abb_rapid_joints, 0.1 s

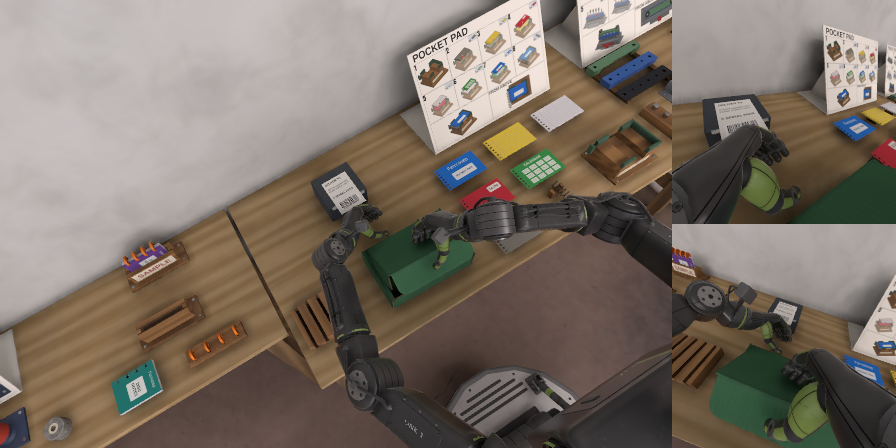R joints 63 13 -60 101 41 -90 81, 495 63 150, -12 38 -92, 99 -5 -15, 66, tips 15 7 124, 21 87 125, 4 87 125, -13 87 122, -27 87 109. L joints 58 21 -47 46 94 -51 -1, 659 91 55, -17 -69 -70, -97 23 1, 44, tips 16 -17 124, 21 -76 126, 4 -76 126, -12 -77 122, -28 -79 110. Torso joints 420. Base. Camera 187 324 1070, 46 -12 -88, -49 -86 -15
T_ROB_R: MoveAbsJ [62.6,13.1,-60.2,100.7,41.0,-89.8,81.1], vmax, fine, tool0;
T_ROB_R: g_MoveTo 65.5;
T_ROB_R: Set_thumb [15.3,6.6,124.1];
T_ROB_R: Set_index [20.9,86.8,125.3];
T_ROB_R: Set_middle [3.7,87.4,124.9];
T_ROB_R: Set_ring [-12.5,87.3,121.9];
T_ROB_R: Set_little [-27.0,87.0,109.1];
T_ROB_L: MoveAbsJ [57.7,20.6,-47.3,45.8,94.1,-51.1,-0.6], vmax, fine, tool0;
T_ROB_L: g_MoveTo 43.7;
T_ROB_L: Set_thumb [15.6,-17.2,124.3];
T_ROB_L: Set_index [21.1,-76.0,125.6];
T_ROB_L: Set_middle [3.5,-75.7,125.5];
T_ROB_L: Set_ring [-12.5,-77.0,121.7];
T_ROB_L: Set_little [-27.6,-79.1,109.6];
Set_torso [420.5];
Set_base [0.0,0.0,0.0];

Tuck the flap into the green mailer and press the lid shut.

T_ROB_R: MoveAbsJ [62.5,13.1,-60.1,100.8,41.2,-90.0,81.2], vmax, fine, tool0;
T_ROB_R: g_MoveTo 65.3;
T_ROB_R: Set_thumb [15.3,6.8,124.1];
T_ROB_R: Set_index [20.9,87.0,125.3];
T_ROB_R: Set_middle [4.1,88.2,124.7];
T_ROB_R: Set_ring [-13.6,85.2,121.9];
T_ROB_R: Set_little [-26.9,87.0,109.1];
T_ROB_L: MoveAbsJ [57.6,21.7,-49.3,47.1,95.8,-50.1,-0.2], vmax, fine, tool0;
T_ROB_L: g_MoveTo 43.4;
T_ROB_L: Set_thumb [15.6,-16.7,124.3];
T_ROB_L: Set_index [20.9,-75.5,125.4];
T_ROB_L: Set_middle [3.5,-75.8,125.5];
T_ROB_L: Set_ring [-12.6,-77.2,121.2];
T_ROB_L: Set_little [-27.4,-78.7,109.6];
